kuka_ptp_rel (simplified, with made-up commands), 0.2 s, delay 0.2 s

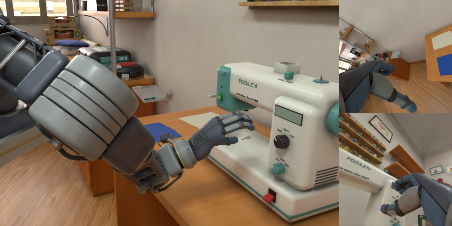R joints 116 98 43 113 -60 -96 -21, 416 -617 932, 67 -73 -13, -26 -39 88, 47, tips 13 10 105, 18 69 105, 4 69 105, -11 70 102. L joints -27 3 3 105 -27 42 45, 630 -64 1251, 0 0 -100, -100 0 0, 81, tips 13 10 103, 18 -89 104, 3 -89 105, -11 -90 102. Torso joints 605. Camera -261 -678 1185, 90 30 -31, 31 -95 0

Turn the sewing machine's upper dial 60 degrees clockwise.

R: PTP_REL {A1 0.68, A2 0.72, A3 0.10, A4 -3.99, A5 -0.58, A6 0.45, A7 4.79}
R: GRIP(47.9)
